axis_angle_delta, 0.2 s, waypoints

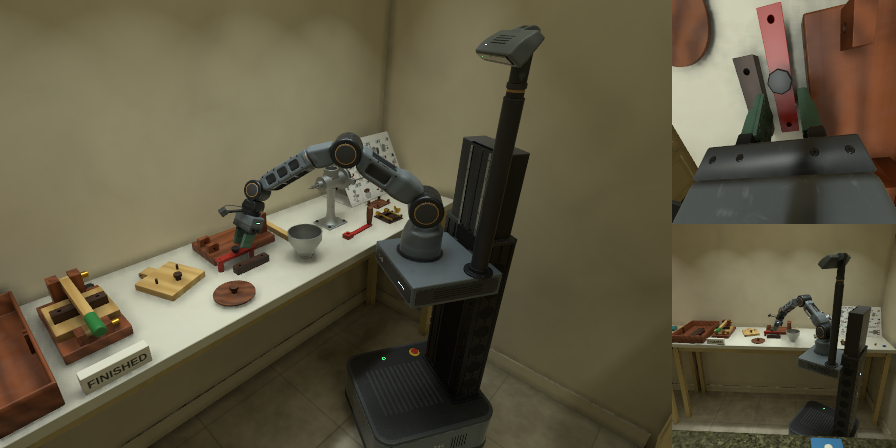R 645 -184 76, 37 21 -91, 50 -87 0, 34. Base. Camera 674 1051 745, -25 -86 -44, -96 28 2

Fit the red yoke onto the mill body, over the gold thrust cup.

position: 0.0 0.0 -2.1; rotation: 0.54 -0.84 -0.01 0.6
base: 0.0 0.0 0.0
